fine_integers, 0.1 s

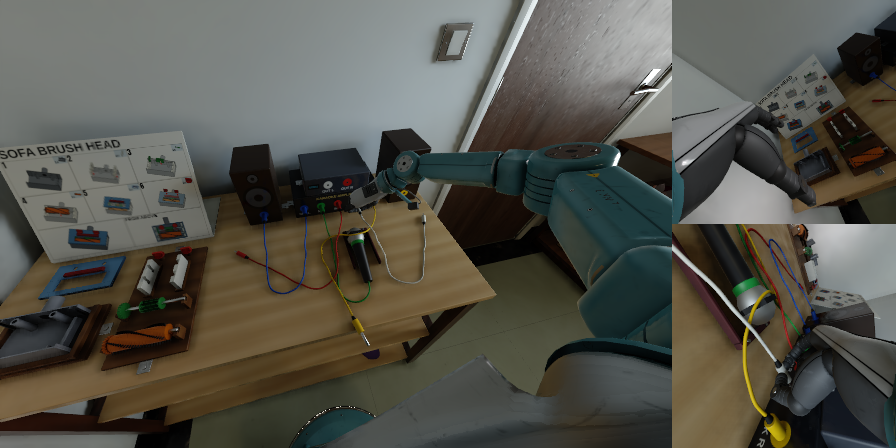R 615 -300 35, 42 -6 -90, 14 99 0, 2, tips 17 35 106, 18 57 108, 7 45 63. L 419 379 418, 0 0 -100, -100 0 0, 96, tips 15 12 123, 21 -106 124, 4 -106 125. Base. Head -23 47. Camera 162 -31 531, 63 -27 -73, -39 -92 0
61546,-30001,3504,1913,26935,-427,154,1716,3478,10610,1839,5748,10782,680,4517,6289,41851,37914,41803,-22192,22206,-19,9600,1515,1199,12309,2119,-10565,12424,411,-10618,12530,0,0,0,-4047,8209

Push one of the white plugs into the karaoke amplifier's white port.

61998,-29973,3306,1890,26900,-412,0,1816,3878,10410,1938,5350,10584,681,4531,6293,41818,37942,41809,-22194,22208,-30,9600,1515,1199,12309,2119,-10565,12424,411,-10618,12530,17,-3,0,-4020,8203
